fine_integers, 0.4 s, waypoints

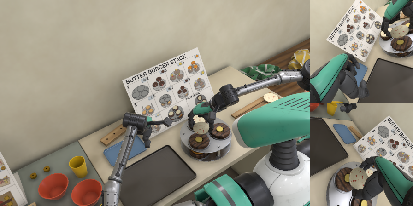R 460 7 139, 0 -1 -100, 88 48 0, 64, tips 16 8 124, 24 87 125, 6 87 125, -10 41 61, -21 40 55. L 470 238 194, 1 0 -100, -87 50 0, 23, tips 17 -21 106, 16 -73 108, 6 -44 74, -10 -40 66, -21 -40 59. Base. Camera -290 501 1038, 71 -29 -64, -46 -88 -11
46019,739,13894,15958,27039,-83,6361,1569,832,12414,2372,8706,12539,611,8679,12545,-966,4103,6085,-2129,4001,5530,46956,23827,19435,-15656,27173,-33,2285,1671,-2052,10639,1650,-7287,10775,631,-4387,7438,-990,-3997,6602,-2104,-3953,5924,0,0,0

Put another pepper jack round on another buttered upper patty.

45539,2594,10009,15861,27144,36,4915,1562,1177,12414,2365,8532,12545,611,8479,12491,-981,4046,6129,-2073,3949,5572,46978,23779,19444,-15657,27176,-40,2300,1667,-2046,10641,1645,-7243,10710,632,-4388,7448,-995,-3988,6599,-2151,-3952,5853,-10,22,-1
